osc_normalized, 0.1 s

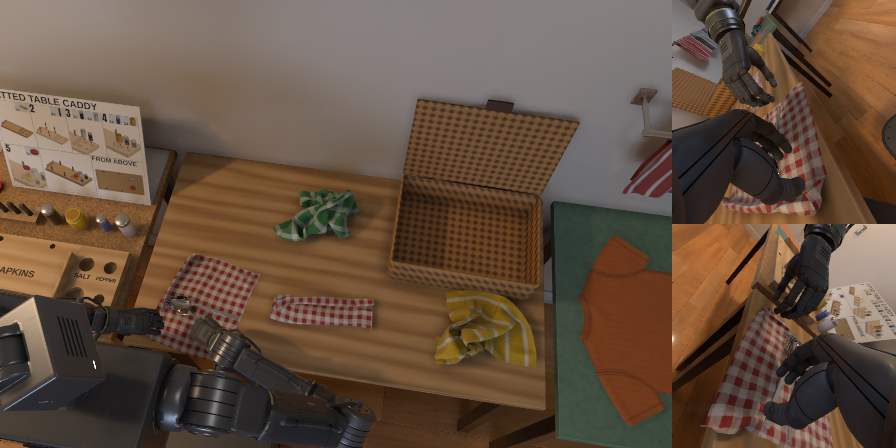R 268 -78 59, 18 0 -98, 39 92 8, 30, tips 12 18 104, 17 61 105, 3 61 105, -11 61 102, -23 63 92. L 267 80 54, 18 -6 -98, -15 98 -8, 29, tips 13 -18 104, 18 -60 105, 3 -61 106, -10 -60 103, -23 -63 92. Base. Camera -51 -435 1420, 45 6 -89, 15 -99 1

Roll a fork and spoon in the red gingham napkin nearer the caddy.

[-0.022, 0.000, -0.010, -0.009, 0.004, 0.078, 0.25, 0.000, 0.000, 0.000, 0.000, 0.000, 0.000, 0.000, 0.000, 0.000, 0.000, 0.000, 0.000, 0.000, 0.000, 0.000, -0.004, -0.013, -0.007, 0.022, -0.006, -0.081, 0.28, 0.000, 0.000, 0.000, 0.000, 0.000, 0.000, 0.000, 0.000, 0.000, 0.000, 0.000, 0.000, 0.000, 0.000, 0.000, 0.000, 0.000, 0.000]
